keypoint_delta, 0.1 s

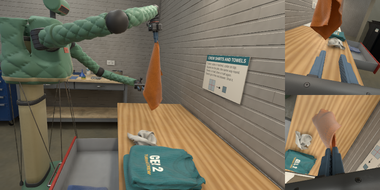R 99 -87 1372, 17 99 2, 68 -13 72, 3. L 10 358 1647, 17 7 -98, -98 0 -17, 30. Base. Camera 1387, 2 24 97, 100 -7 0

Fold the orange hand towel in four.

R500500500503499503497500497 L500500500500500500500500500 B500500500
